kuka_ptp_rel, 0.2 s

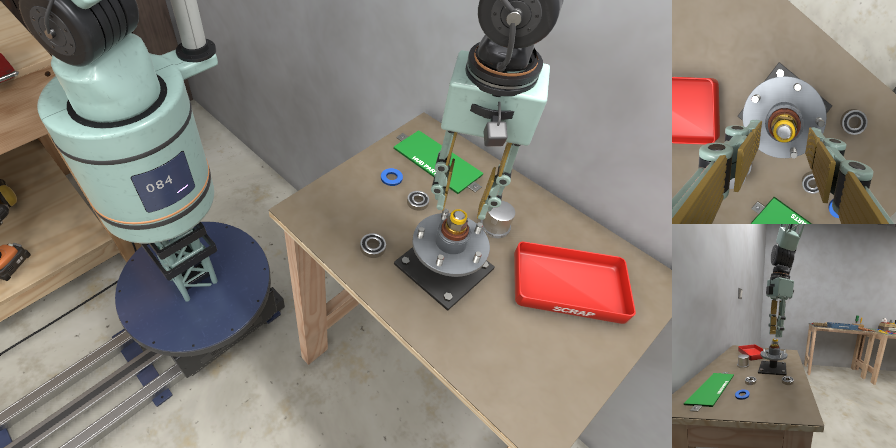R joints -26 33 109 1 37 83, 674 314 202, 0 1 -100, -85 -53 -1, 54. Torso joints 143. Base. Camera 947 -195 805, -48 40 -78, 65 76 0

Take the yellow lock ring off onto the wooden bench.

PTP_REL {A1 0.03, A2 0.07, A3 0.13, A4 -0.06, A5 -0.16, A6 1.46}
